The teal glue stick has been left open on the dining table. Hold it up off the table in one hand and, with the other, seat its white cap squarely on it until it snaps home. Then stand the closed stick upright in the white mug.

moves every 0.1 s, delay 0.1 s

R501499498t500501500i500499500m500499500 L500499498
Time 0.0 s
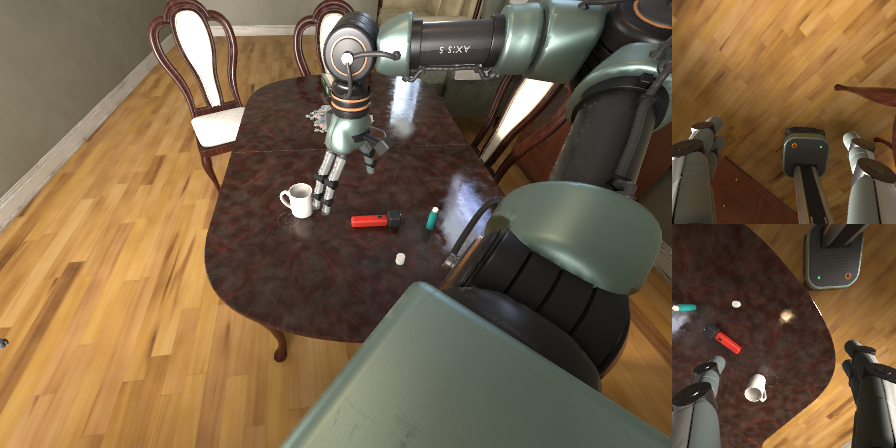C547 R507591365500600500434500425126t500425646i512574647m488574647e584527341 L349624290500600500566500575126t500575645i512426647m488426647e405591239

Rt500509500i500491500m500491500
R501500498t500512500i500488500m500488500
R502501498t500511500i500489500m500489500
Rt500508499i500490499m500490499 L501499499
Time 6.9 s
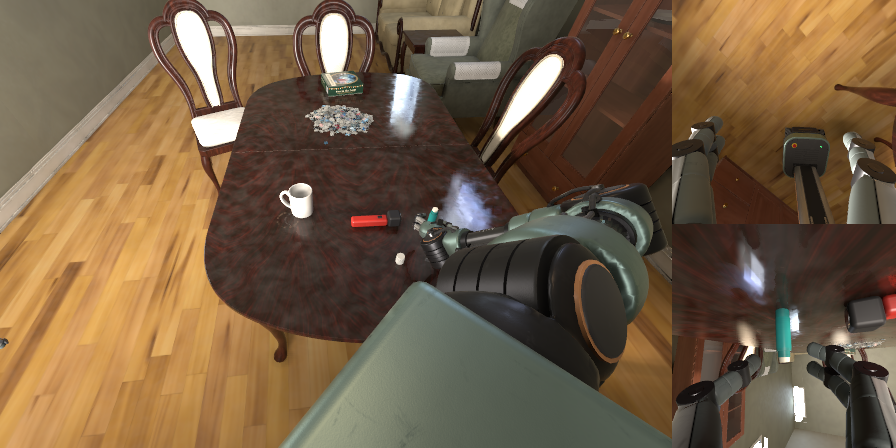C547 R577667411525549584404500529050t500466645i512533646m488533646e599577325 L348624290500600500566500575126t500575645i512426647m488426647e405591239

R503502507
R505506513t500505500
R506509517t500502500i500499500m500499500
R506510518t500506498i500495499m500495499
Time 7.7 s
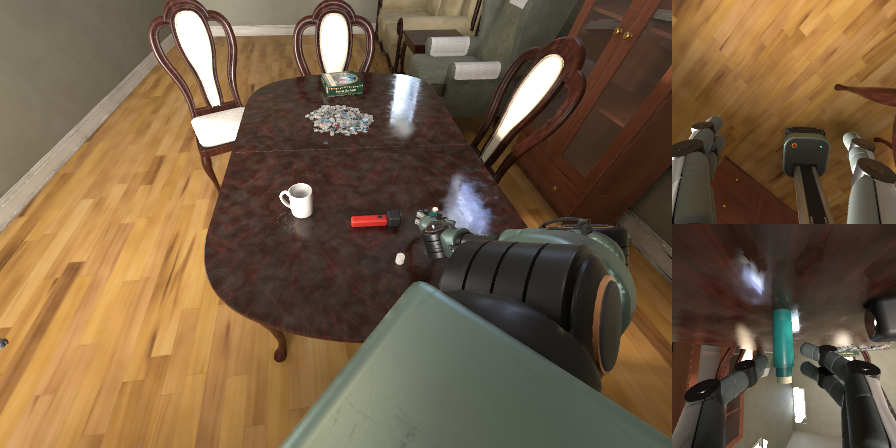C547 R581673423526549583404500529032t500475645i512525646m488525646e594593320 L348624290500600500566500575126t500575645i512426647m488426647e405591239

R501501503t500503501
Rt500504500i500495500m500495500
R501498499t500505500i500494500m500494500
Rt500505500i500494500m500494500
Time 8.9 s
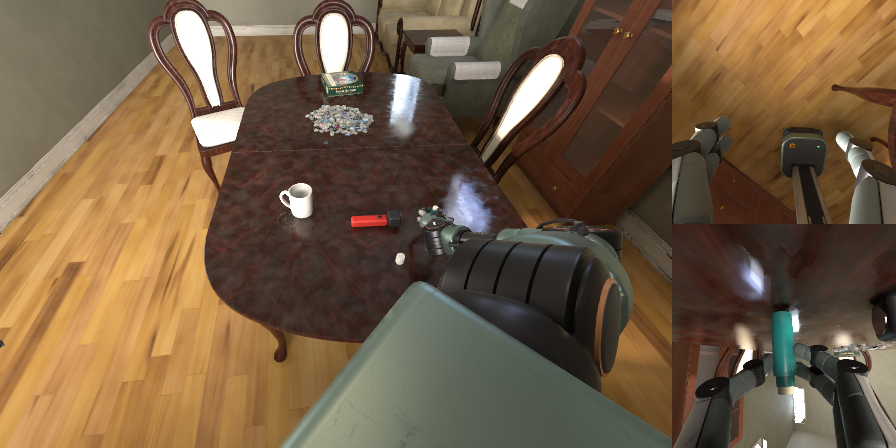C547 R581672424525549584404500529017t500482645i512517646m488516646e594591321 L349624291501600502566497575111t500565646i512436647m488436647e404591239

R474467494501503503500 L506497513509501494500t500494500i500511500m500511500
R463470490500504505500 L507497513510500494500t500495500i500511500m500511500
R457474486499503506500 L508496513510500493500t500494500i500511500m500511500
R452477483498502507500 L508495513510500492500t500493500i500511500m500511500
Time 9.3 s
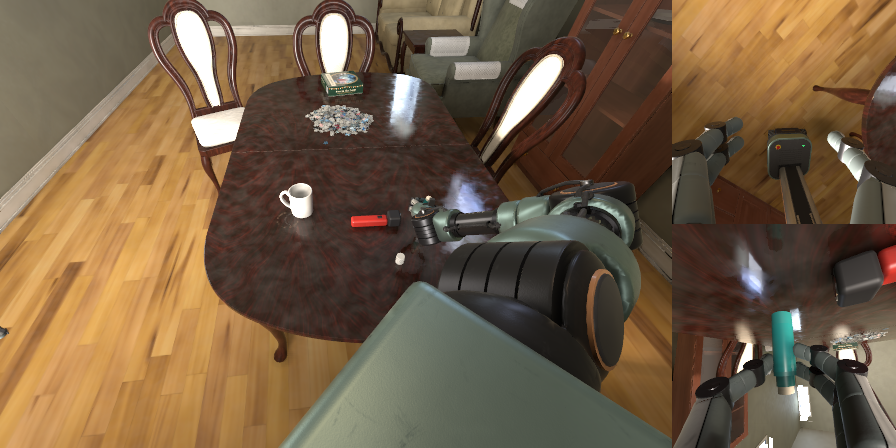C547 R571659422526549583406495533017t500482645i512517647m488516646e595577330 L352623297510598515566482573091t500557646i512449647m488449647e403589238

R452481481496501508500 L509495512510500493500t500492500i500511500m500511500
R452483481495499509500 L510495511510500493500t500491500i500512500m500512500
R451484480495498509500 L510494511510501492500t500491500i500511500m500511500
R451484480495498510500 L510494511510501492500t500491500i500505500m500505500
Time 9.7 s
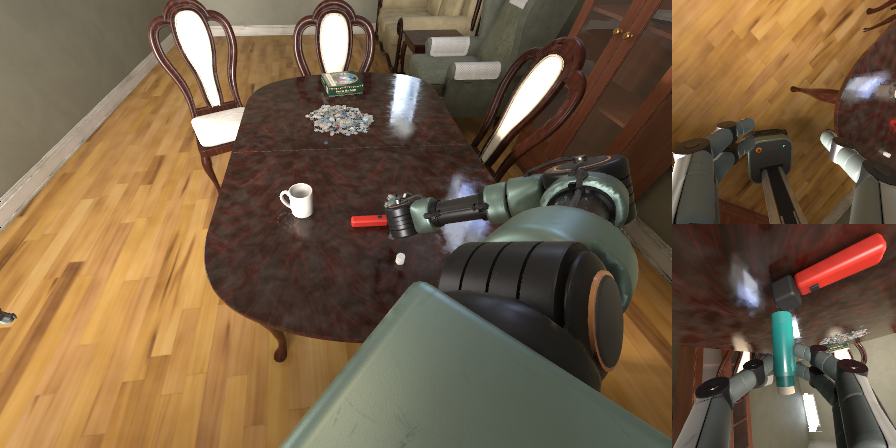C547 R550652415521556580407486535017t500482645i512517647m488516646e593572335 L356621303521594529563465569069t500548646i512462647m488462647e402589237

R453484480495498511500 L510494510510500493500t500491500i500504500m500504500
R452483480495497511500 L511494510510500493500t500489500
R452483480494496511500 L511494509510501492500t500498499i500505499m500505499
R453482480494496511500 L512493509509501492500t500490498i500510498m500510498
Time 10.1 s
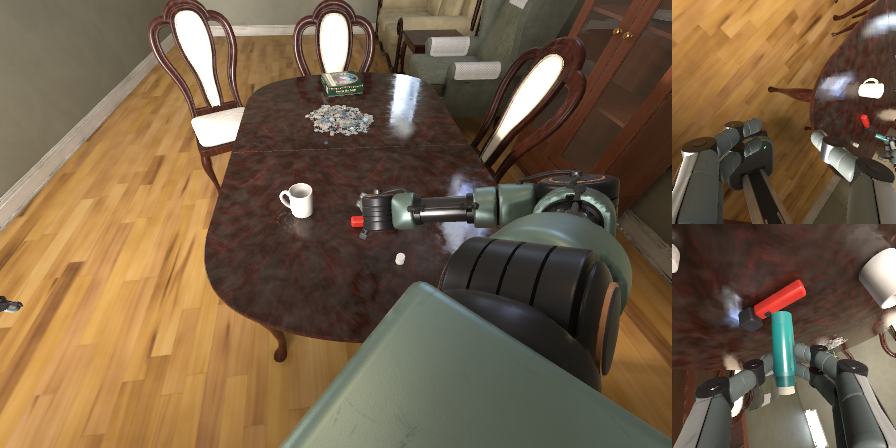C547 R528645407509565576409474533017t500482645i512517647m488516646e591580333 L361619309532585541559448562052t500537646i512468647m488468647e402590236

R453482479494496512500 L513493510509501492500t500497499i500502499m500502499
R453482479494496512500 L514493510509501492500t500489498i500505499m500505499
R453482478493496513500 L514492509509501491500t500500501i500495501m500495501
R453483477492495513500 L514491508509501491500
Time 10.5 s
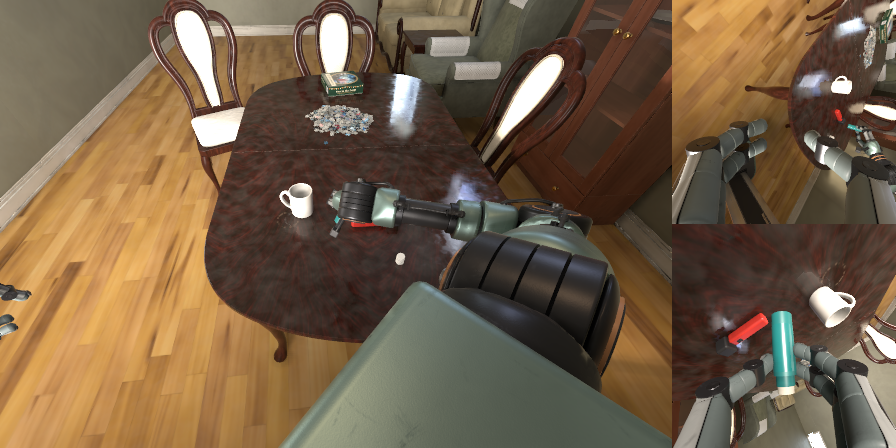C547 R507638399493572569413462531017t500482645i512517647m488516646e585594330 L366616314542575551553434553039t500530645i512474646m488474646e402591235

R455483477492495512500 L513492508509501492500t500504501
R454483477492495512500 L514491508509501492500
R454482476492496512500 L515491508509501492500
R454482476492496512500 L515491508509501491500
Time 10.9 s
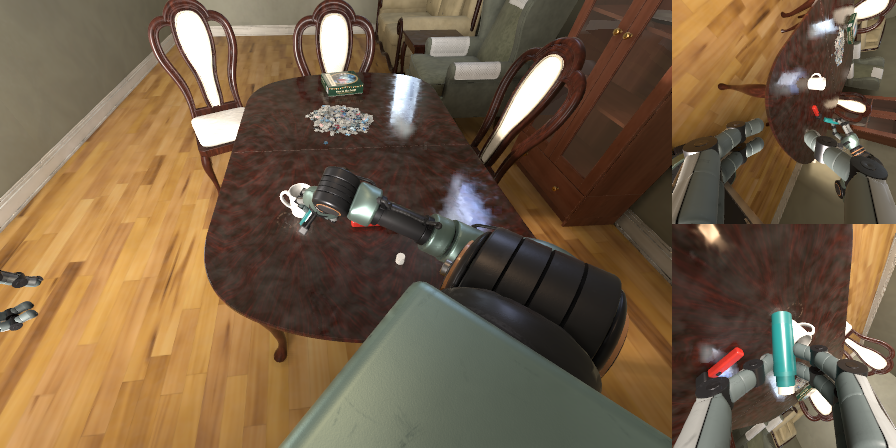C547 R483631388473577558420449531017t500482645i512517647m488516646e567612326 L373612319552560561543420542044t500531645i512470647m488470647e403594234

R455481476492495512500 L515491508510501491500
R456481476492495513500 L514491508510501492500
R457480476492495512500 L515491507509501492500
R457479477492495512500 L515491507508500492500
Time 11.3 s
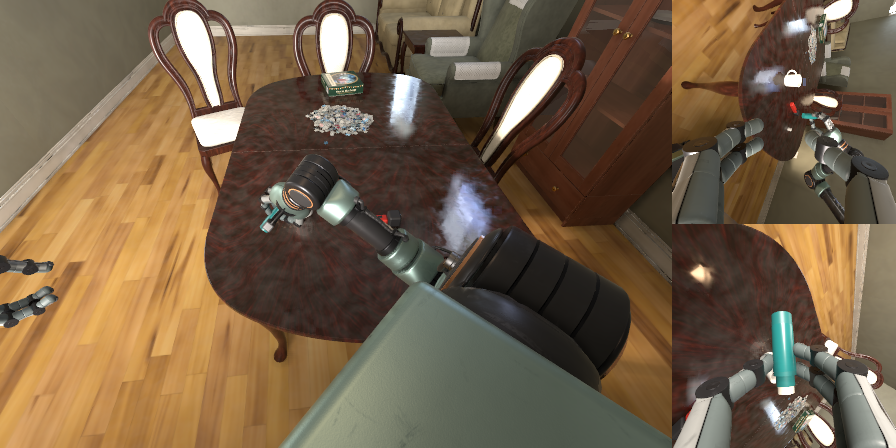C547 R463623378455577546428439532017t500482645i512517647m488516646e548622321 L380608323560544567533410530045t500532645i512470647m488470647e405597234

R455478476492495512500 L515492508509500491500
R456479476491495512500 L515493508509501491500
R457479477492495512500 L514493507509501492500
R456479477492495512500 L514494508509500492500
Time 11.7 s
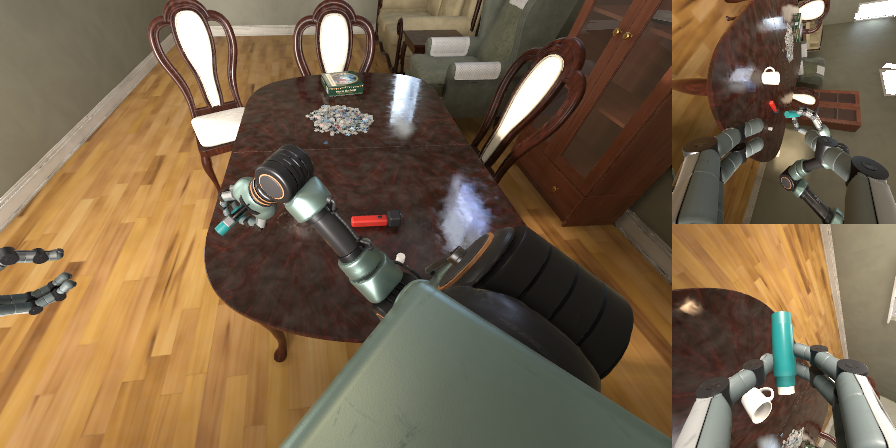C547 R446615369441573534436432535017t500482645i512517647m488516646e532624317 L385605327565529570522404519045t500532645i512470647m488470647e408599234

R456479476491494511500 L515495508509500492500
R456479475491494511500 L515495508509500492500
R459480476492495511500 L514495508508500492500
R462482477492495510500 L512496508508500492500
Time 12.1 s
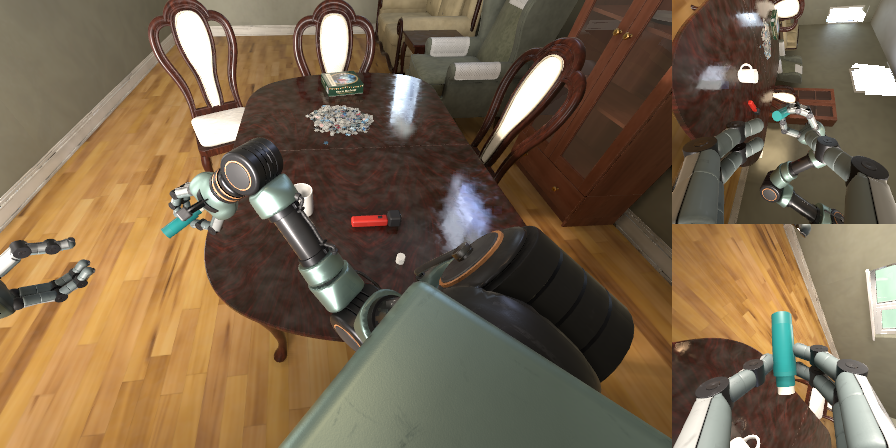C547 R424605357426564518446426540017t500482645i512517647m488516646e509623309 L392602331568509573509401505045t500532645i512470647m488470647e412603235

R473487482494496507500 L509497506506500494500
R482490488496497505500 L507498504504500496500
R493494494 L504498501
R499498498
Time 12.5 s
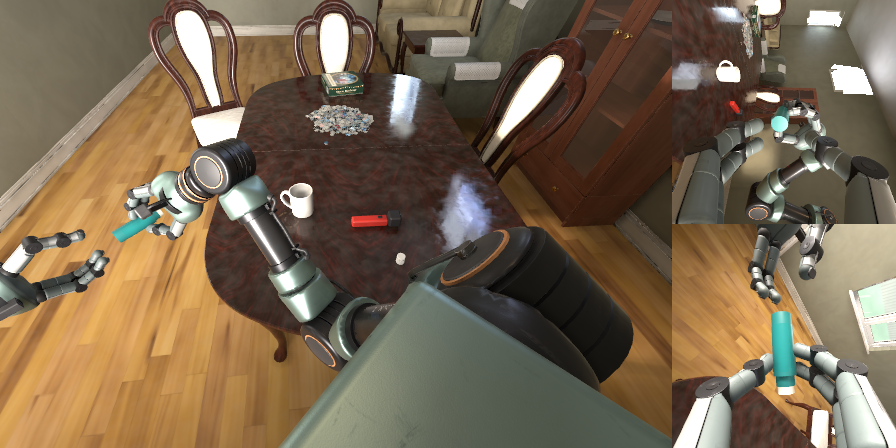C547 R413600351419558510450425543017t500482645i512517647m488516646e503621306 L395601334568499573501400497045t500532645i512470647m488470647e414604236

hold
hold
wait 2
L502498498
R502500500
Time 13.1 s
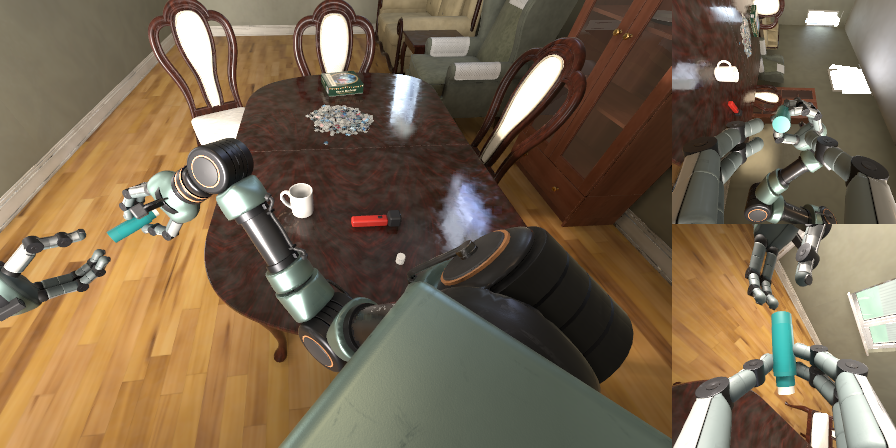C547 R412600351419558509451424543017t500482645i512517647m488516646e502621306 L396601334568498573501400497045t500532645i512470647m488470647e414604236

L502498498
hold
hold
hold
L504500503501500499500t500495500i500505500m500505500
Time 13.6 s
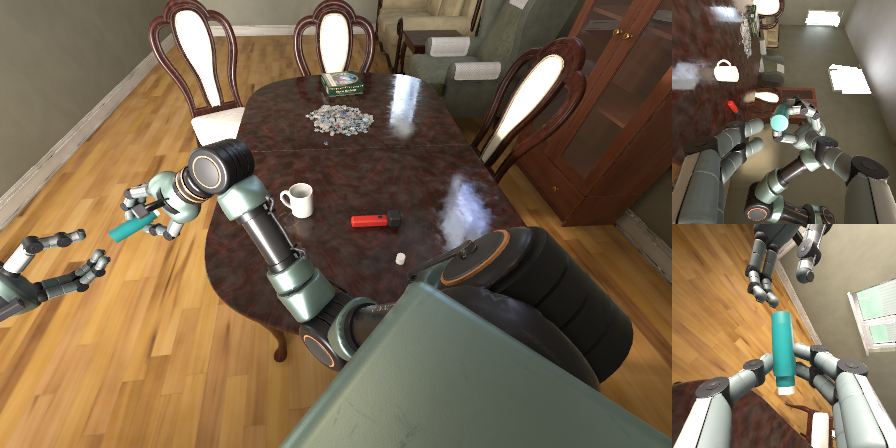C547 R412600351419558509451424543017t500482645i512517647m488516646e502621306 L396601334568499573501400497045t500532645i512470647m488470647e414604236

L508500508
L513500513502501498500t500495500i500505500m500505500
L517500517503501498500t500497499
L516500516502501499500t500492498i500506499m500506499
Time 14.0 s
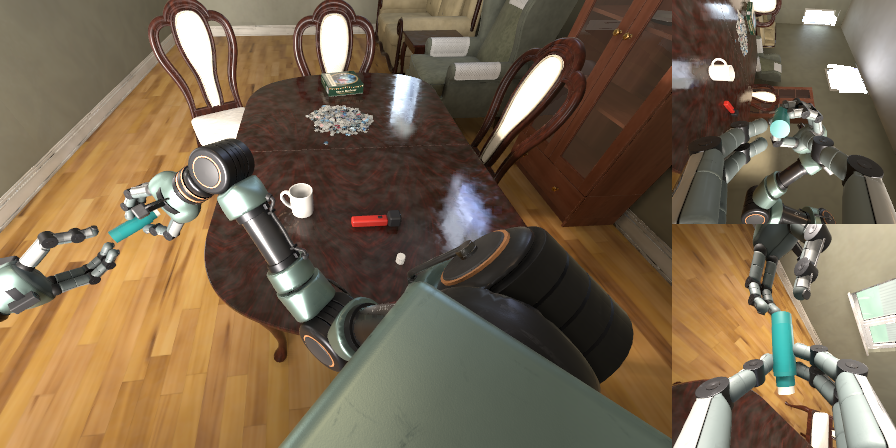C547 R413600351419558509451424543017t500482645i512517647m488516646e503621306 L400601338568495573498400495035t500527645i512475647m488475647e416603238

L513499512t500497500i500502500m500502500
L508498507500500500500t500490498i500508498m500508498
L506498504t500498501i500504500m500504500
Lt500497501
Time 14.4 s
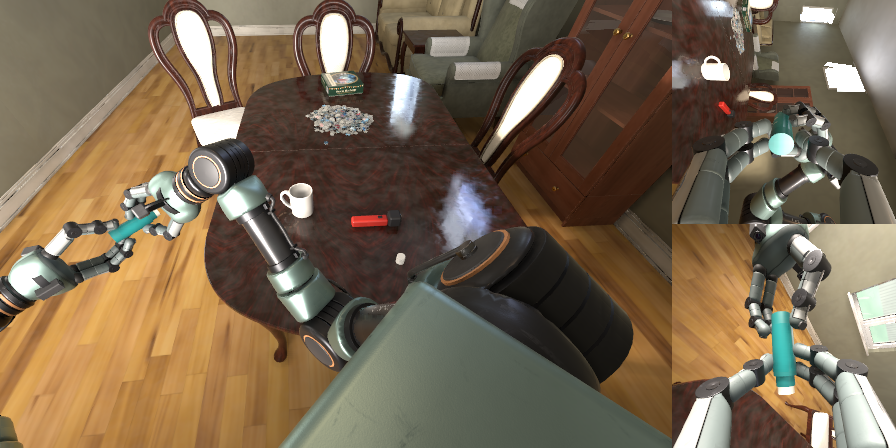C547 R412600351419558509451424543017t500482645i512517647m488516646e502621306 L404601343569494572498400494022t500519644i512480646m488480646e418601242

Lt500499501i500502501m500502501
Lt500497501i500503501m500503501
Lt500496500i500504500m500504500
Lt500499500i500501500m500501500
Lt500490496i500508497m500508497
Rt500519492i500484494m500485494 Lt500481491i500515494m500515494
Rt500507498i500494499m500495499 Lt500476488i500519492m500519492
Rt500499500i500501500m500501500
Rt500498500i500502500m500502500 Li500519492m500519492
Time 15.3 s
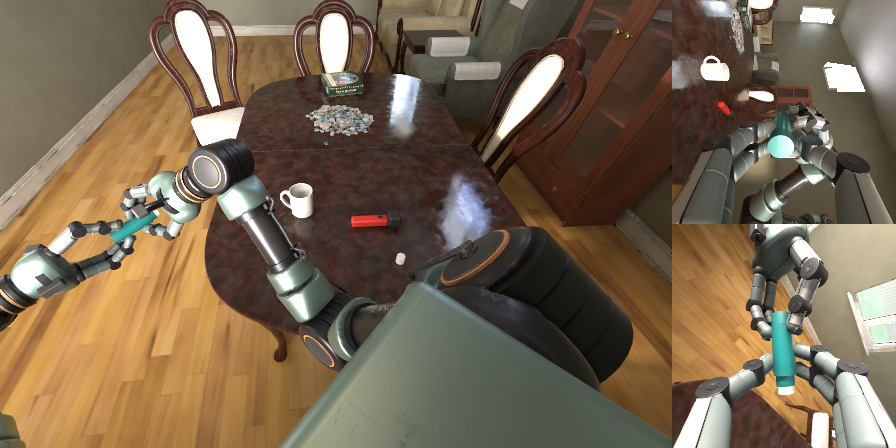C547 R412600351419558509451424543018t500482645i512517647m488517647e502621306 L404601344569494572498400494014t500515645i512484646m488484646e418601242

Rt500497499i500503499m500503499
R501499499t500496500i500504500m500504500
Rt500495500i500505500m500505500
Rt500497500i500503500
Rt500496500i500504500m500504500
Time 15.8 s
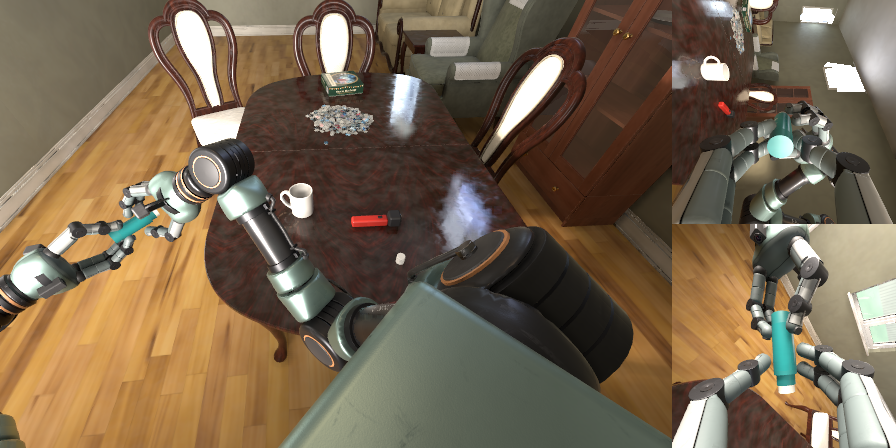C547 R413600351419558509451424543029t500476645i512522647m488522647e502621306 L404601344569494572498400494014t500515644i512484646m488484646e418601242

R502498499t500491500i500509500m500509500
R504496498
R511492498
R519488498500500499500
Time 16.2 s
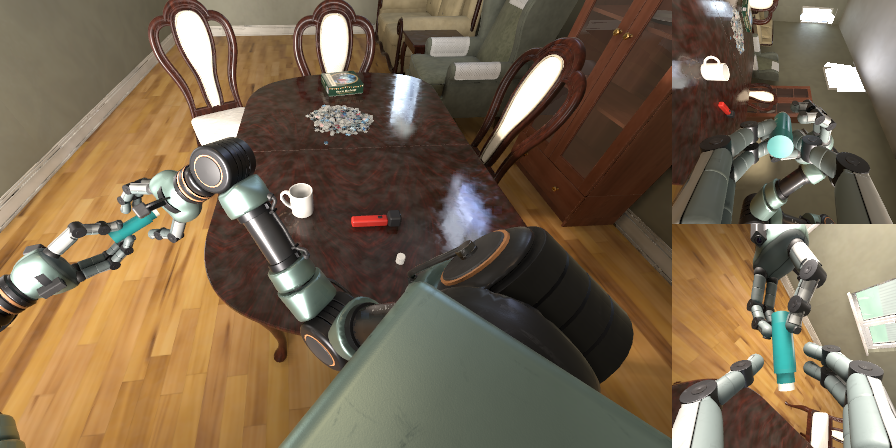C547 R415599351419558509451425543046t500467645i512531647m488531647e504621307 L404601344569494572498400494014t500515644i512484646m488484646e418601242

R530485501499498498500
R539485503499495496500 L502499499
R545492507498493493500
R549500511497491490500
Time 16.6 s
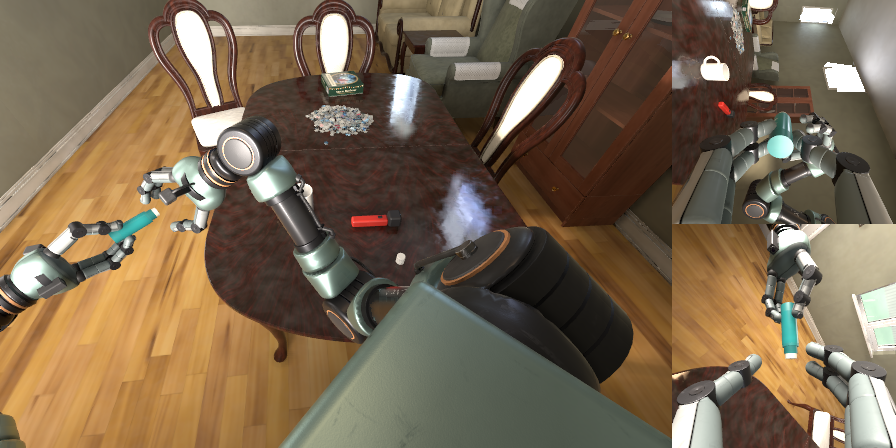C547 R427594351422562505445427541048t500467645i512532647m488532647e512620317 L404601344569494572498400494014t500515644i512484646m488484646e418601242

R548509514496491488500
R547516515496491488500
R544521516496492490500
R543524517496493491500
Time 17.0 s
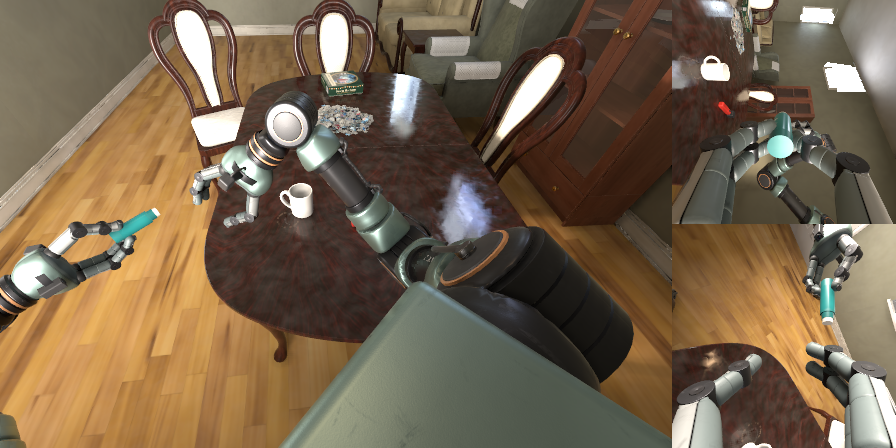C547 R448600357433574492429440537048t500467645i512532647m488532647e537612336 L404601344569494572498400494014t500515644i512484646m488484646e418601242

R542525518496494491500
R542525519496494491500
R541524518496495492500
R541524517497496493500
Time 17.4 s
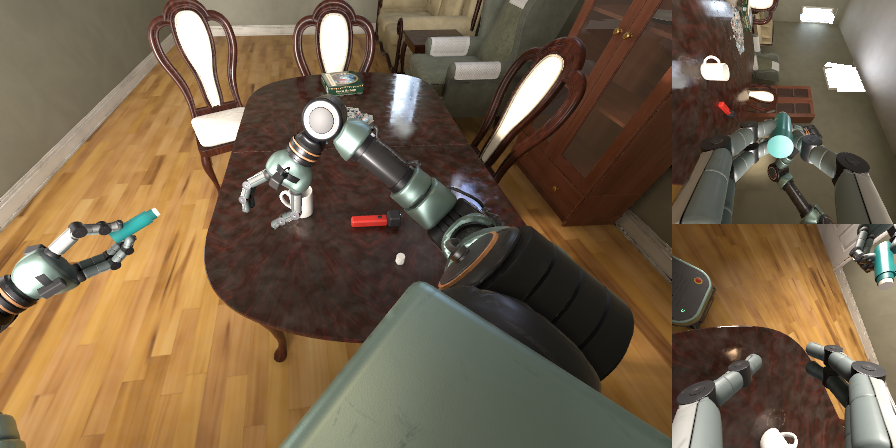C547 R466611366444581481419452534048t500467645i512532647m488532647e559600341 L404601344569494572498400494014t500515644i512484646m488484646e418601242

R543524517497496492500
R544523516497495492500
R544523514497495492500
R544523513497496492500
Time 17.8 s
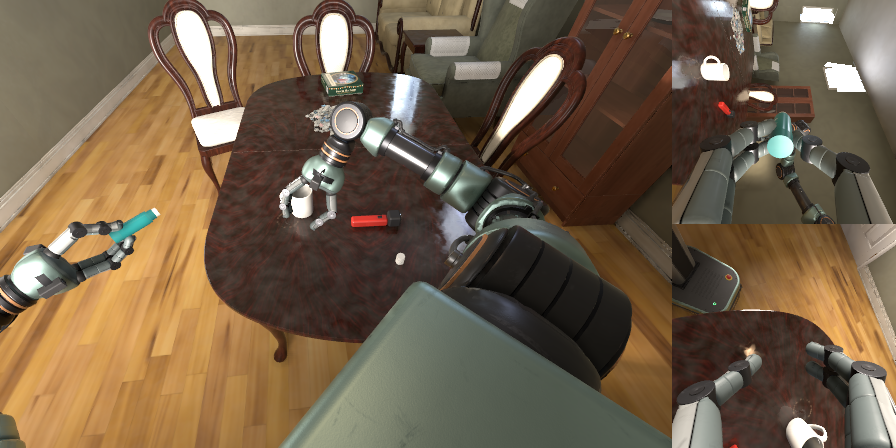C547 R487624374457586473411465530048t500467645i512532647m488532647e575587342 L404601344569494572498400494014t500515644i512484646m488484646e418601242

R545523512497496492500
R546522511498496492500
R546521510499496493500
R547521511499496493500
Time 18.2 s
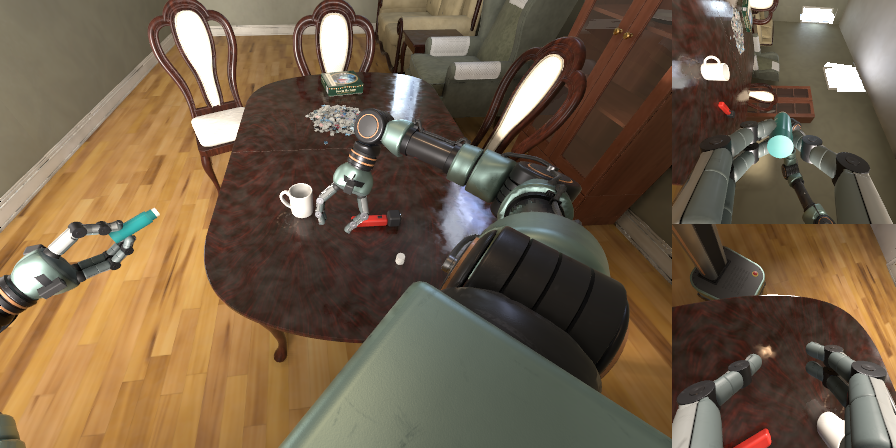C547 R505633379467589468407475526048t500467645i512532647m488532647e581581342 L404601344569494572498400494014t500515644i512484646m488484646e418601242

R545521510499497493500
R546522510500497492500
R545523510502497492500
R544525509503497493500
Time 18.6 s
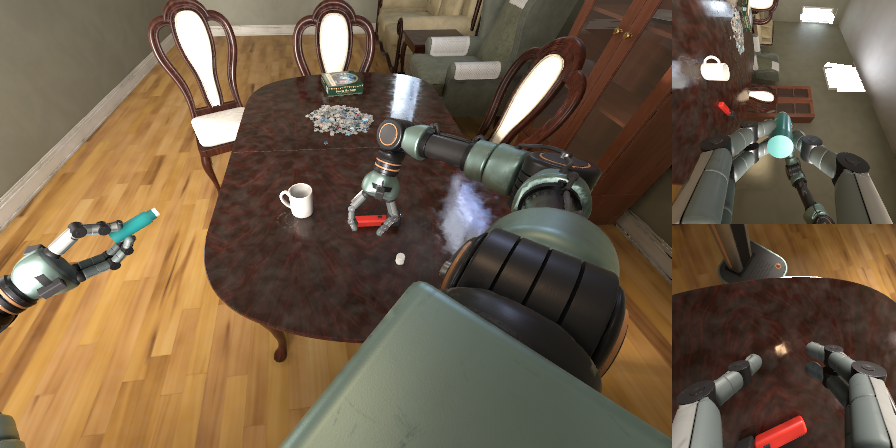C547 R525643384478591465404485522048t500467645i512532647m488532647e585575341 L404601344569494572498400494014t500515644i512484646m488484646e417601242

R543528508504498493500
R541530507505497492500
R536531505506497492500
R530532503506497493500
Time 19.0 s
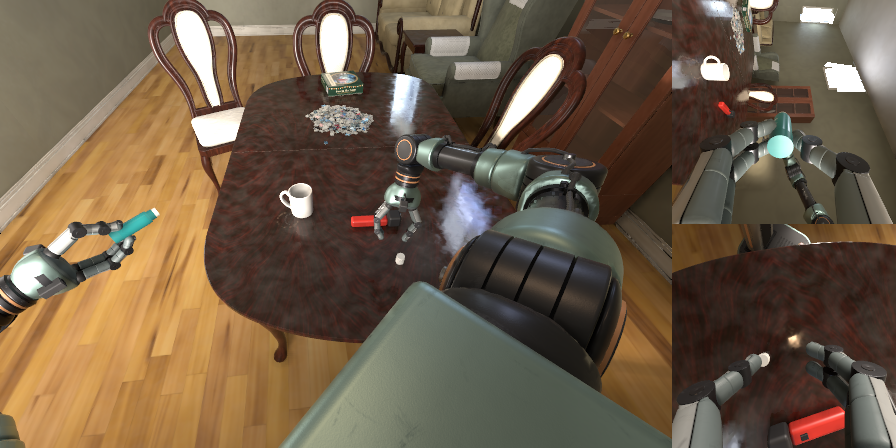C547 R544658389490595471401495516048t500467645i512532647m488532647e587576339 L404601344569494572498400494014t500515644i512484646m488484646e417601242

R522526502505497494500
R513516500504498496500
R506507499
R502501498
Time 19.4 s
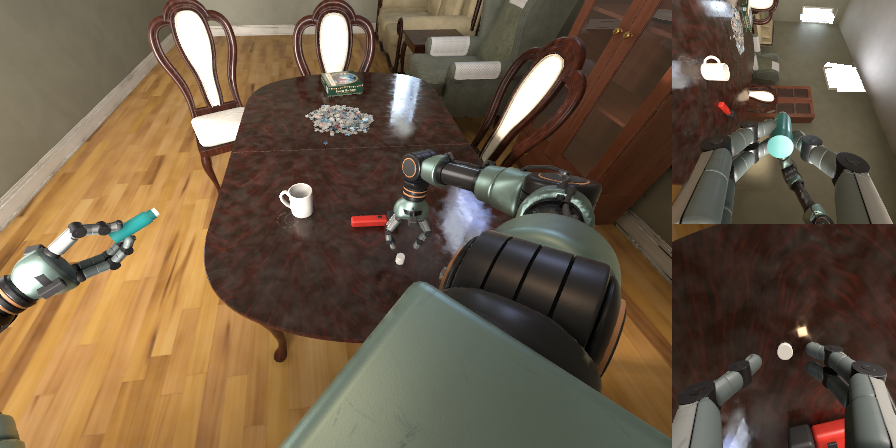C547 R551667390497597476401500513048t500467645i512532647m488532647e587581337 L404601344569494572498400494014t500515644i512484646m488484646e417601242

hold
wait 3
R500497497
R499497497
hold
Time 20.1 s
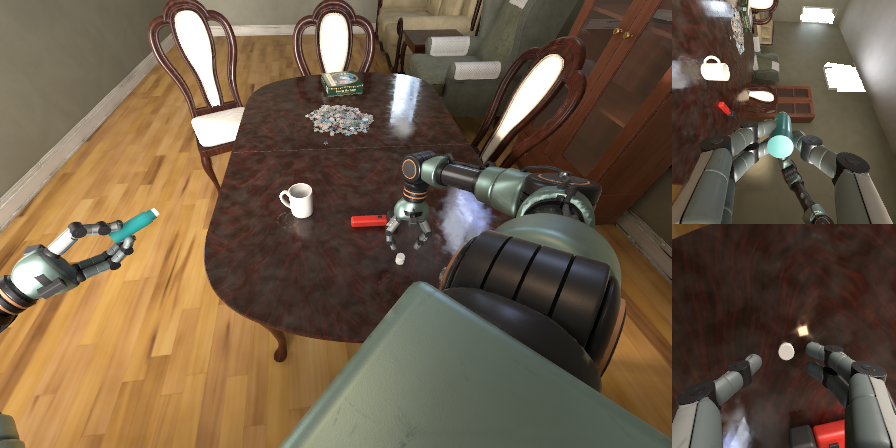C547 R551666389497597476401500513048t500467645i512532647m488532647e587580337 L404601344569494572498400494014t500515644i512484646m488484646e417601242

hold
hold
R501504499t500505500i500495500m500495500
R501510499
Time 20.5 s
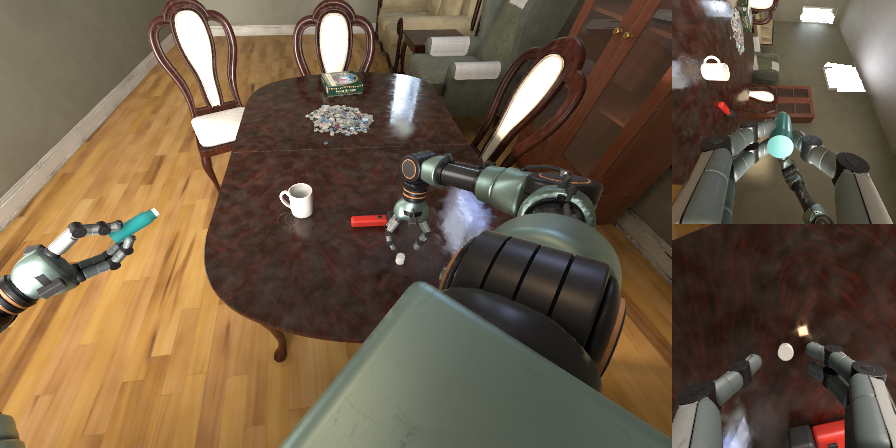C547 R551667390497597476401500513046t500467645i512531647m488531647e587582337 L404601344569494572498400494014t500515644i512484646m488484646e417601242

R500519499i500495500m500495500
R500525500t500505500i500496500m500496500
R500526499t500505499i500495499m500495499
R500520499t500502500i500497500m500497500
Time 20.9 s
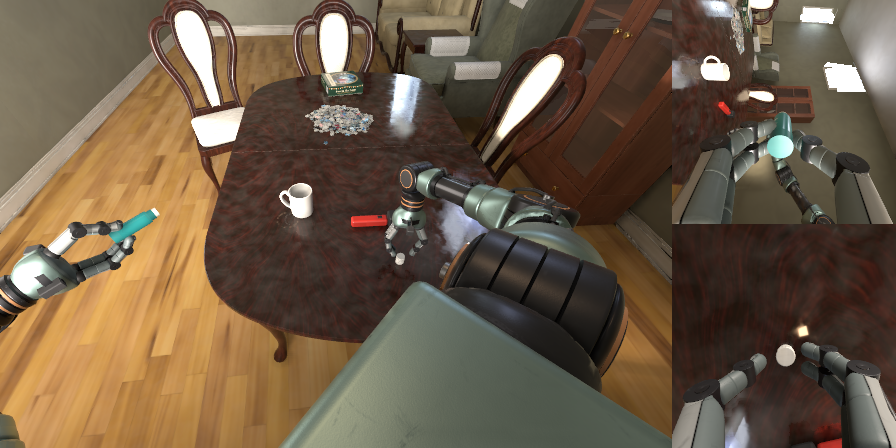C547 R551677390497597475401500514034t500474645i512525647m488525647e581593334 L404601344569494572498400494014t500515644i512484646m488484646e417601242

R500512498t500504500i500495500m500495500
R500506498i500496500m500496500
R501502499t500504500i500495500m500495500
Rt500504500i500495500m500495500
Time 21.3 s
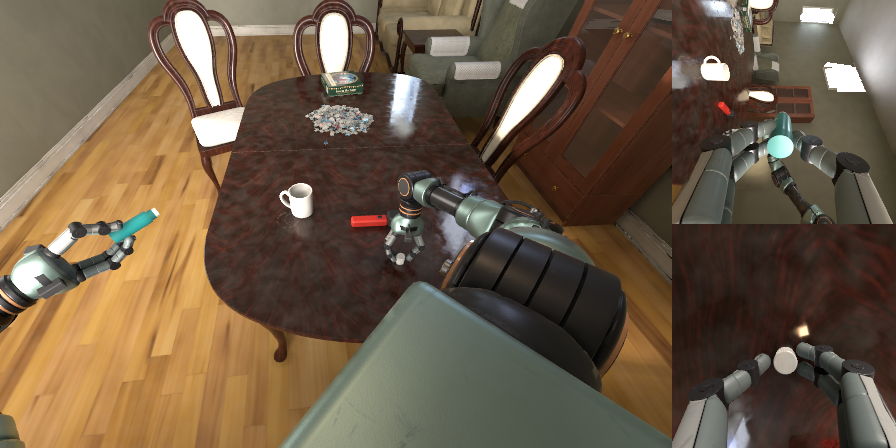C547 R551682390497597476401500513026t500478645i512520647m488520646e579597334 L404601344569494572498400494014t500515644i512484646m488484646e417601242

Rt500504500i500495500m500495500
R500498498t500504500i500495500m500495500
Rt500504500i500495500m500495500
Rt500503499i500497499m500497499
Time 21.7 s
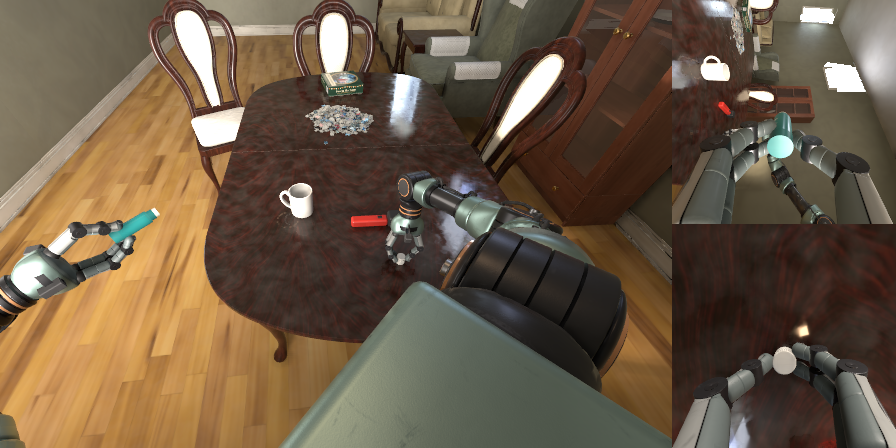C547 R551682390497597476401500513018t500481646i512516647m488516647e579596334 L404601344569494572498400494014t500515644i512484646m488484646e417601242

R500497499t500513495i500490496m500490496
R500493499t500522490i500484493m500484493 L501498497
R500487499t500524488i500482492m500482492 L502497497500501499500
R498477498500498502500t500524488i500481492m500481491 L503496495500502498500
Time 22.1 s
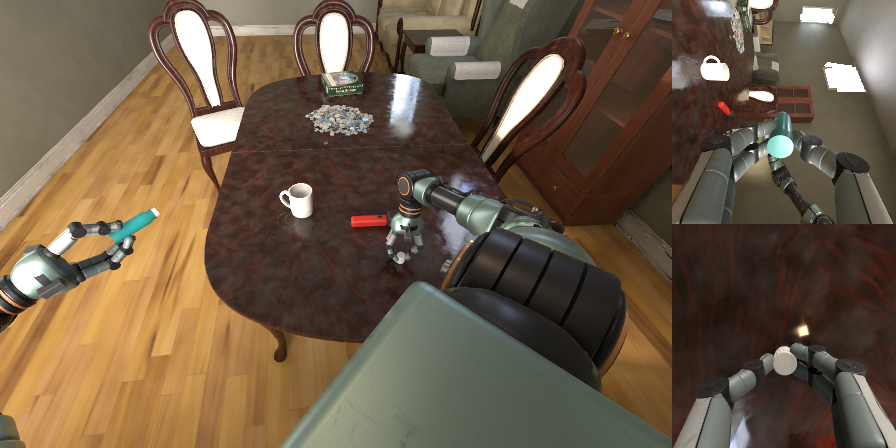C547 R551680390497597476401500513015t500483645i512514646m488515646e579596334 L404601343569494572498400494014t500515644i512484646m488484646e418601242

R495468497499495504500t500523489m500480491 L504495494501503498500
R489464496497492508500 L505495493501504498500
R483463495496489511500 L505495493500504498500
R478464494496487512500 L504495493500503497500
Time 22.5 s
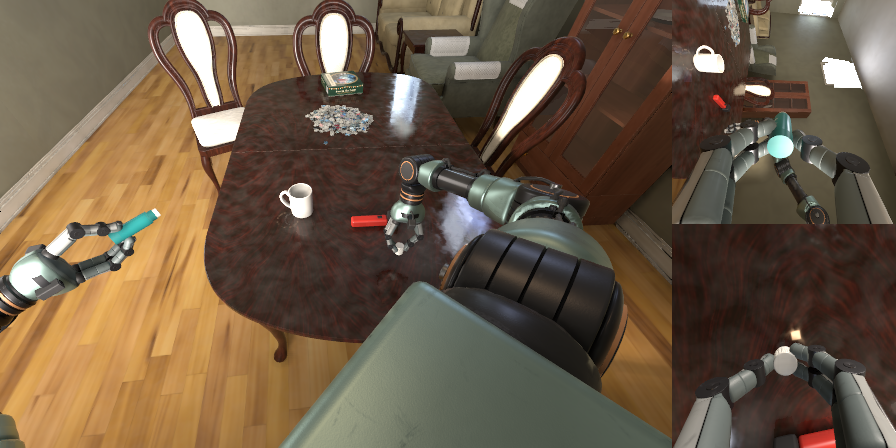C547 R547667389491596473400492505014t500483644i512514646m488515646e584586336 L406600342572491569494400494014t500515644i512484646m488484646e417601242

R472463493496486513500 L504495493500503497500
R467463491497487514500 L505495493500504498500
R464464489498487514500 L505495493501504498500
R461465488498487514500 L505495493501504497500
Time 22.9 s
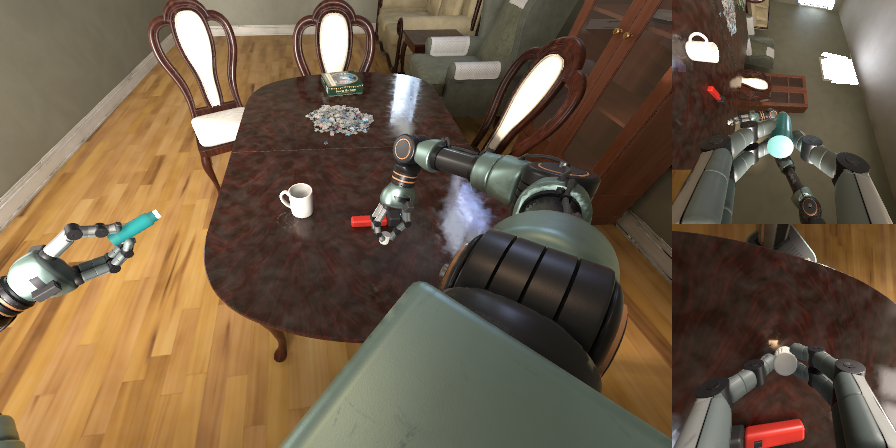C547 R534652386479592466405473486014t500483644i512514646m488515646e585578339 L408598339575489565490401494014t500515644i512484646m488484646e417601242

R460465488499487514500 L505495494500503497500
R459466487501487514500 L505495494500503498500
R459467486502488514500 L505495493501504498500
R458465485502488515500 L505495493501504498500
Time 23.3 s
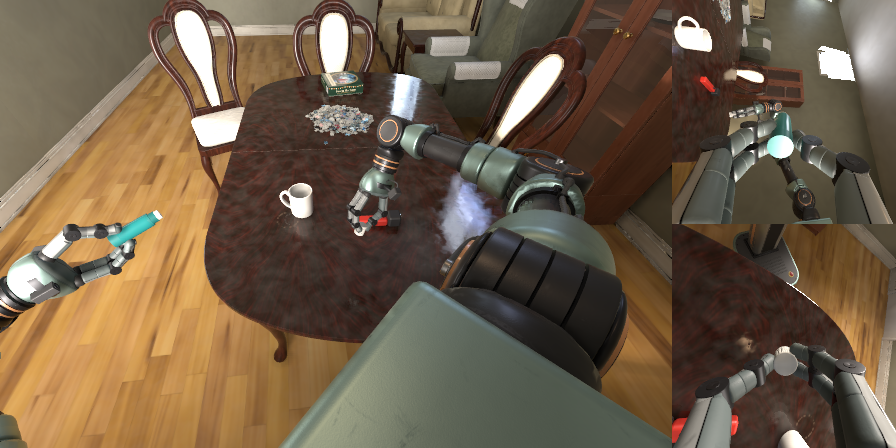C547 R514636381467586460419453466014t500483644i512514646m488515646e582578342 L410596337578485560486401494014t500515644i512484646m488484646e418601242

R460466484503488515500 L505495493500503498500
R461466483504488515500 L505495493500503497500
R462466482504488515500 L505495493500504497500
R463466481504489514500 L505495493501504498500
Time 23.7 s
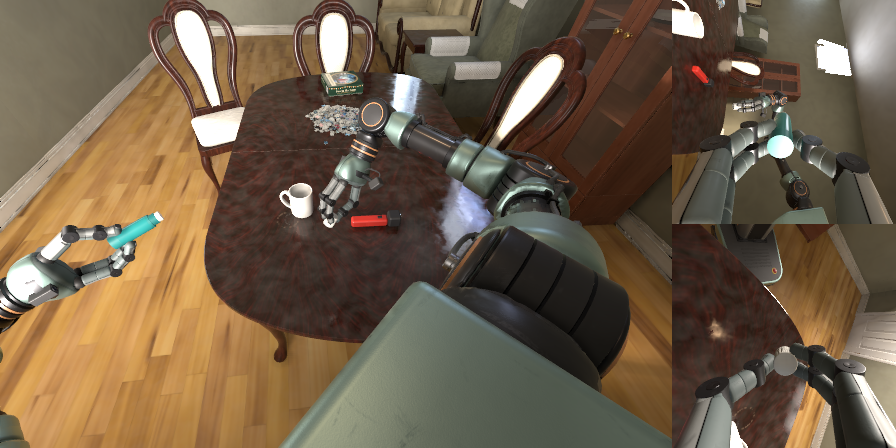C547 R498623376458580458436441451014t500483644i512514646m488515646e579581343 L412595335580483557482402495014t500515644i512484646m488484646e418602242

R463465480505489515500 L505495494501503498500
R463464479506489515500 L505495494500503497500
R463464479506489515500 L505494493500504497500
R463466479506490514500 L505495493500504498500
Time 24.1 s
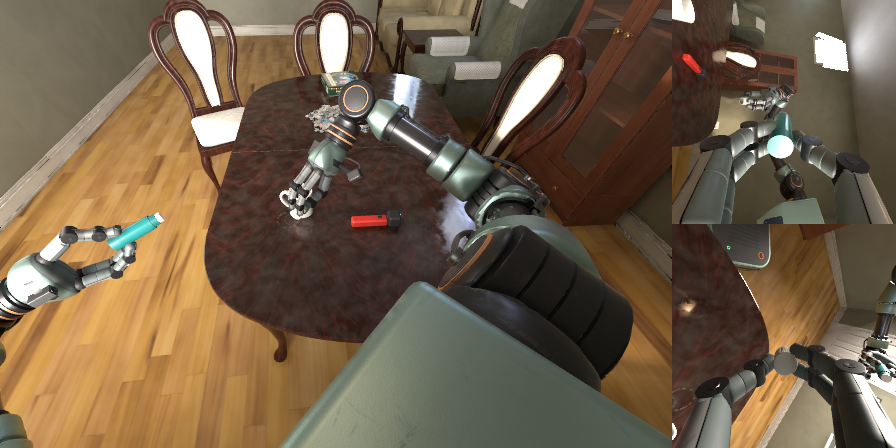C547 R482608368448574456459434437014t500483644i512514646m488515646e573586345 L414593333582479553478402496014t500515644i512484646m488484646e419602242

R463466478506490515500 L505495494500503498500
R463467478507490515500 L504496494501503498500i500520492m500519492
R464470478507490515500 L503497495
R464474478507490515500
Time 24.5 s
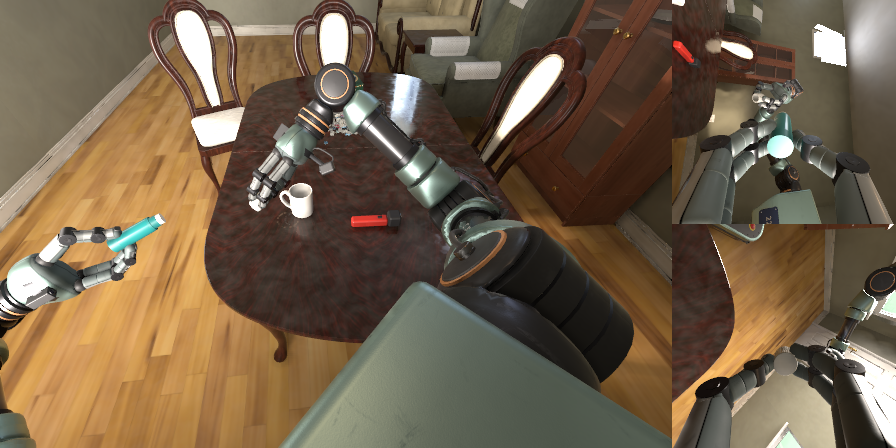C547 R463592358439565454487435425014t500483644i512514646m488515646e555596346 L416591331584477549475403496014t500515644i512484646m488484646e420602242

R463478478507490515500 L501498498
R465483478507490514500
R466487478506491514500
R468492479505492512500
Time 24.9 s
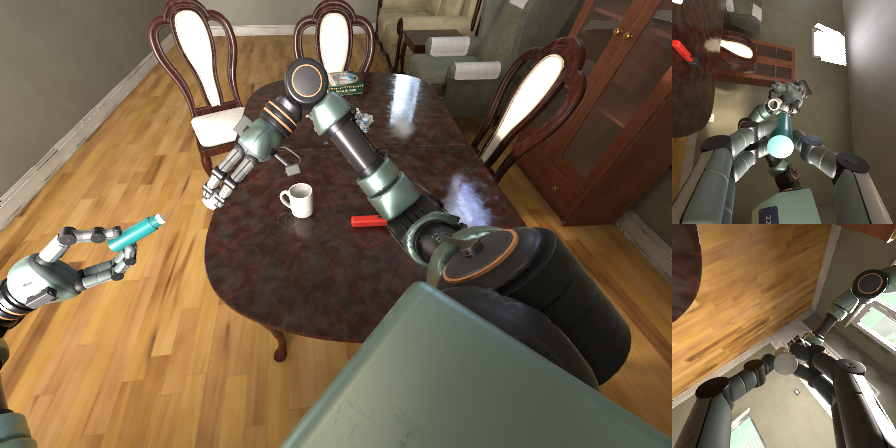C547 R450585350434557452509442419014t500483644i512514646m488515646e541601345 L416591331584477549475403496013t500515644i512484646m488484646e420603242

R472497482504494509500
R482499488502497505500
R490500492
hold
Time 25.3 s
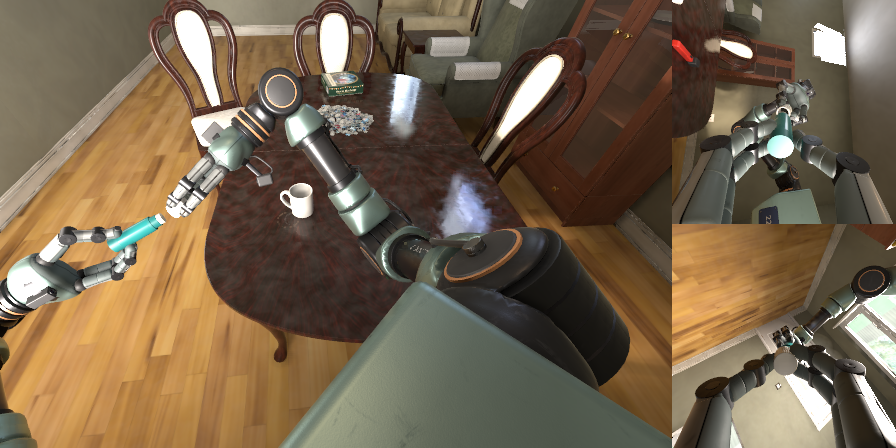C547 R439584344432552449522448417014t500483644i512514646m488515646e527607340 L416591331584477549475403496013t500515644i512484646m488484646e420603242

R500500498
hold
hold
hold
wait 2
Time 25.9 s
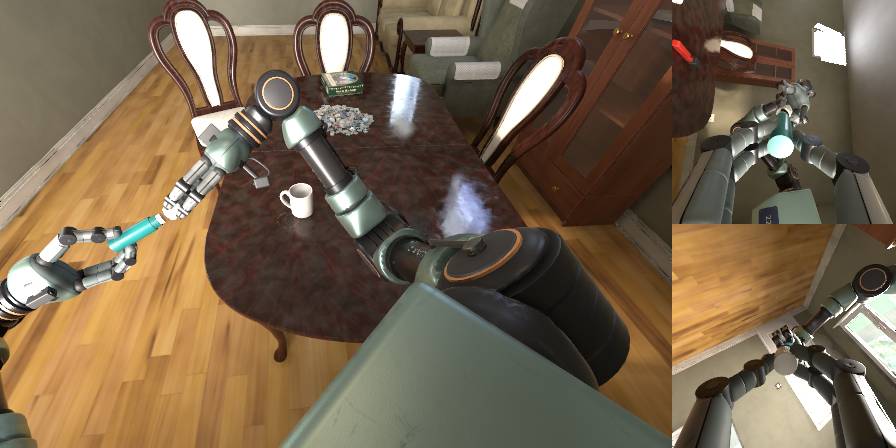C547 R438584344431552449521448417014t500483644i512514646m488515646e526607339 L416591331584477549475403496013t500515644i512484646m488484646e420603242

R501500499 L500498497
hold
L501499498
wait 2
R500500498 L500500498
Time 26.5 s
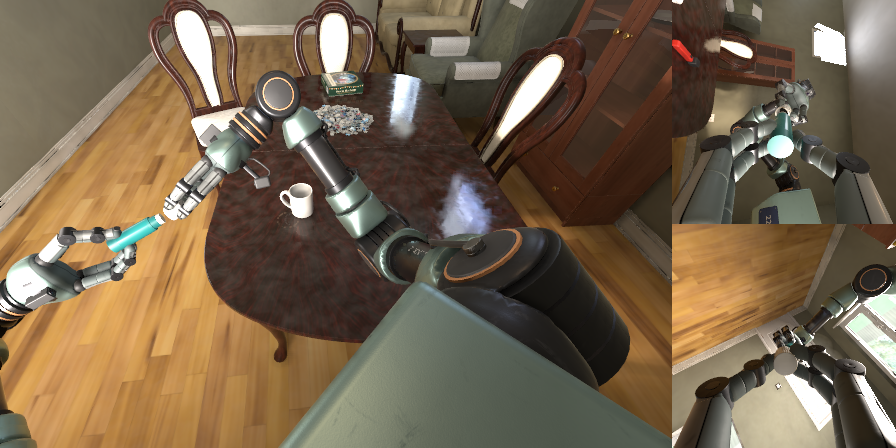C547 R438584344431552449521448417014t500483644i512514646m488515646e526607339 L416591330584477549476403496013t500515644i512484646m488484646e420603242

R500505498e498506499 L500505498e498503501
R501511498e498513500 L500511498e498510501
R501517499e498519500 L501517499e498517501
R500522499e499522499 L501522499e498519501
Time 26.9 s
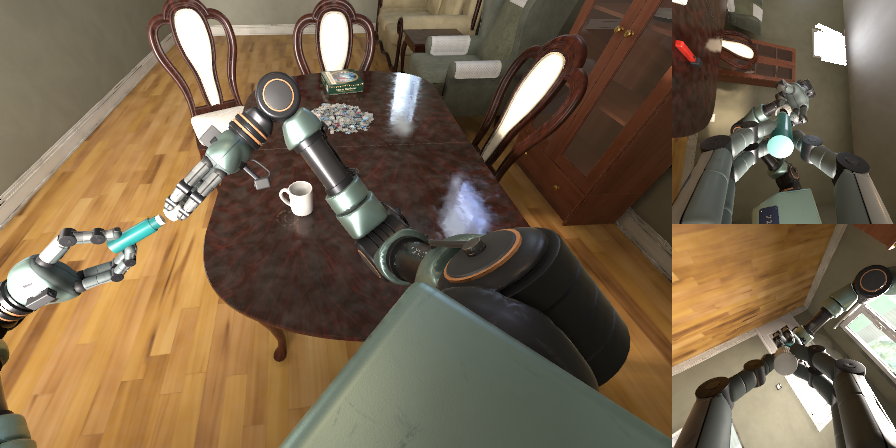C547 R438585344431552449521448417014t500483644i512514646m488515646e526608339 L416592331584477549476403496013t500515644i512484646m488484646e420603242

R500526499e500524498 L501525498e498519501
R500523498e499522498 L500522498e498518501
R501519498e498520500 L500519498500500500500e498517501
R501518498e498520500 L501519498e498518501
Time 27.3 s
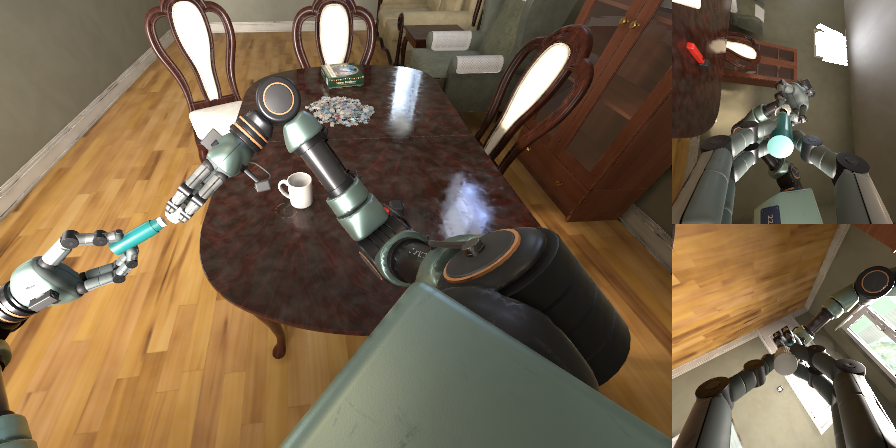C547 R438586344431552449521448418014t500483644i512514646m488515646e527607338 L416593331584477549475403496013t500515644i512484646m488484646e420602242

R500519499e498520500 L501519498e498518501
R500520499e498521499 L501520498e498518501
R500517498e497519500 L501518499e498518501
R501519498e498521500 L501519498e498518501
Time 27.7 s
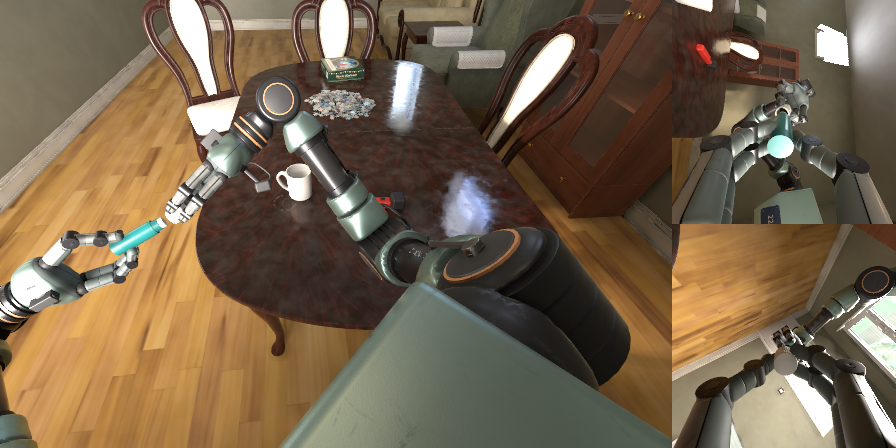C547 R438586344431552449521448418014t500483644i512514646m488515646e527608338 L416593330584477549475403496013t500515644i512484646m488484646e420603242

R501518499e498520500 L501518498e498518501
R501519499e498520500 L500518498e498518501
R500518499e497520500 L500518499e498518501
R500519498t500522490m500479490e497521500 L500519499e498519501
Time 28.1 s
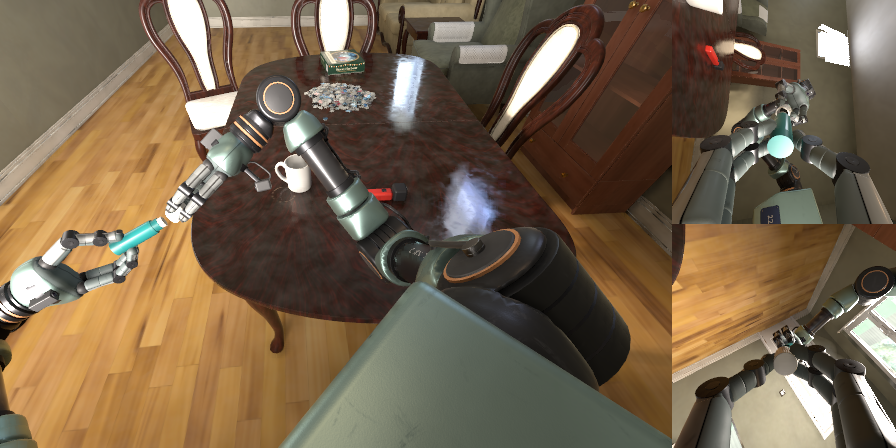C547 R438586344431552449521448418014t500483644i512514646m488515646e527607338 L416593330584477549475403496013t500515644i512484646m488484646e420602242

R500517498e496521501 L501517498e499520501
R500511499e496516502 L501510498e499517501
R501505499 L501504498
hold
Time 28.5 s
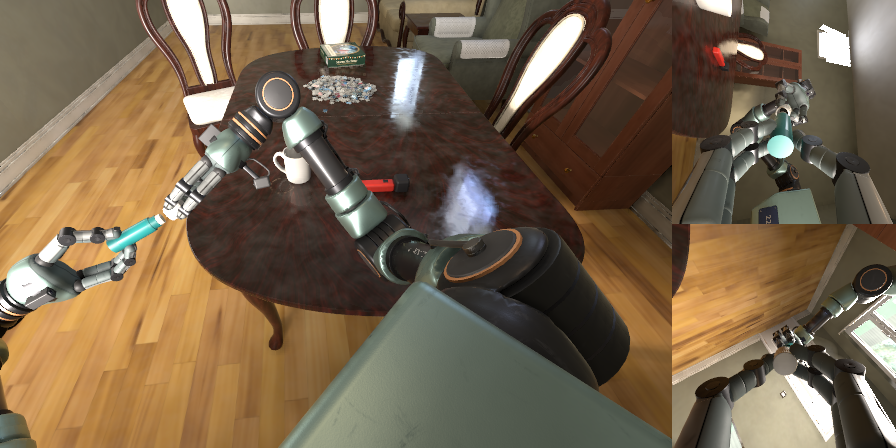C547 R438584344431552449521448418014t500483644i512514646m488515646e526607339 L416591330584477549475403496013t500515644i512484646m488484646e420602242

R501499498
hold
hold
R499500498
